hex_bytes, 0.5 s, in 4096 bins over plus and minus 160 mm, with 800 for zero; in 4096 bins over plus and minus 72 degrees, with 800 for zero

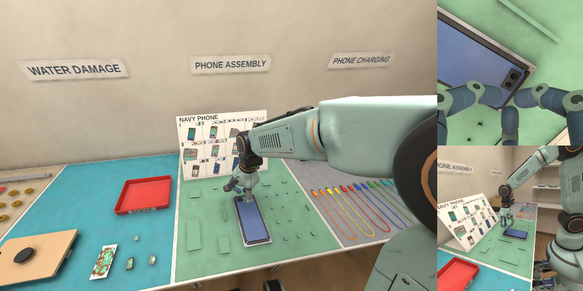R 93 505 319, -1 100 0, -19 0 98, 13, tips 0 -18 139, 11 7 137, -11 6 137. Base. Camera 576, 0 64 77, 100 0 0

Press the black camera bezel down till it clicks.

8186445128087F58007DC8007CC8098278067FB7DA80D7FA800800800
